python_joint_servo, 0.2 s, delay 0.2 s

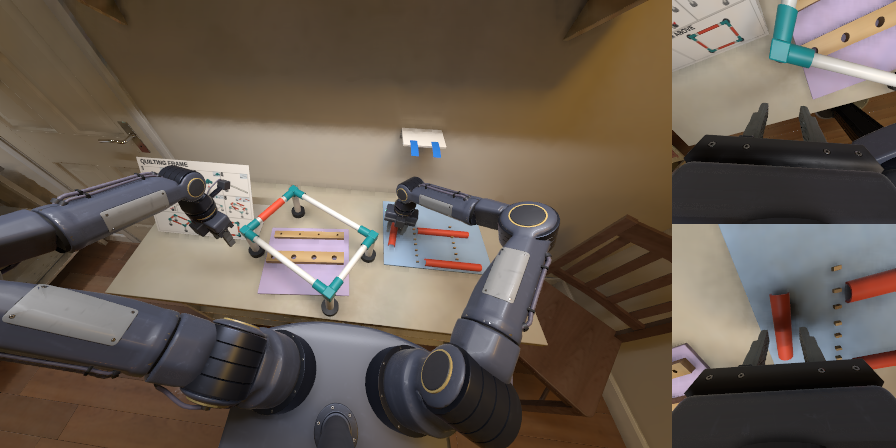R joints 23 70 43 76 -70 67 50, 569 -169 46, -1 0 -100, -16 -99 0, 44. L joints 82 27 75 111 -51 67 -9, 364 381 212, 0 0 -100, -39 -92 0, 44. Torso joints 575. Base. Camera 46 9 779, 58 7 -81, 11 -99 0
right.servo_j([0.399, 1.216, 0.753, 1.325, -1.223, 1.164, 0.875])
right.gripper.move(0.044)
left.servo_j([1.436, 0.476, 1.310, 1.943, -0.891, 1.176, -0.157])
left.gripper.move(0.044)
torso.move(0.575)
base.move(0.000, 0.000, 0.000)

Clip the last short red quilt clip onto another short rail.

right.servo_j([0.405, 1.262, 0.736, 1.320, -1.270, 1.128, 0.894])
left.servo_j([1.435, 0.478, 1.307, 1.945, -0.894, 1.174, -0.156])
torso.move(0.576)
